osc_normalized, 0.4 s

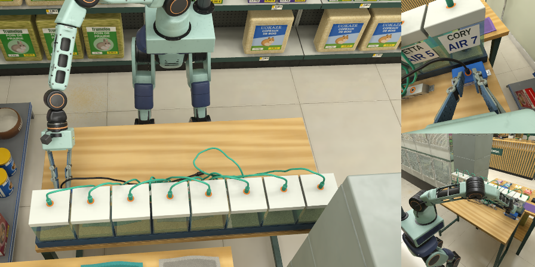R 644 -400 886, 70 0 -71, -1 -100 -1, 24. Camera 1407 -89 2280, -56 10 -82, 9 99 6

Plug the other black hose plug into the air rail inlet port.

[-0.441, 0.005, 0.263, 0.058, 0.068, -0.049, 0.65]
